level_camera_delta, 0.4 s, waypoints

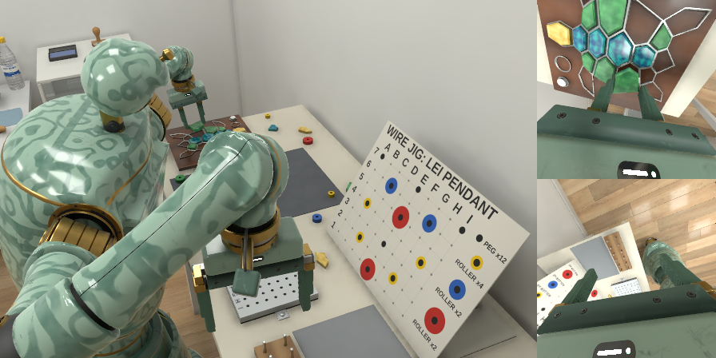R -40 498 445, 0 100 1, -97 1 -23, 110. L -274 756 1448, 10 99 4, -93 10 -35, 44. Base. Camera 812, -3 56 83, 100 5 0

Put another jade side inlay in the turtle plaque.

R500500500500500501500 L501505500500500500492 B500500500
